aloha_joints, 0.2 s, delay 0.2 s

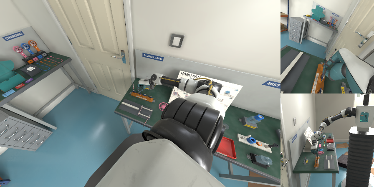R joints -18 65 93 105 -28 -34, 405 -451 900, 20 30 -93, 95 19 26, 0, tips 15 39 124, 17 53 126, 6 43 69, -10 41 61, -22 40 55. Torso joints 444. Base. Head -48 52. Camera 40 -62 1540, 41 -45 -79, -74 -67 0
[-0.320, 1.131, 1.632, 1.834, -0.483, -0.593, 0.00, 0.015, 0.039, 0.124, 0.017, 0.053, 0.126, 0.006, 0.043, 0.069, -0.010, 0.041, 0.061, -0.022, 0.040, 0.055, 0.444, 0.000, 0.000, 0.000, -0.838, 0.908]

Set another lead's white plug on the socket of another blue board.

[-0.330, 1.127, 1.635, 1.835, -0.468, -0.600, 0.00, 0.016, 0.043, 0.123, 0.017, 0.049, 0.125, 0.006, 0.043, 0.069, -0.010, 0.041, 0.061, -0.022, 0.040, 0.055, 0.444, 0.000, 0.000, 0.000, -0.837, 0.908]
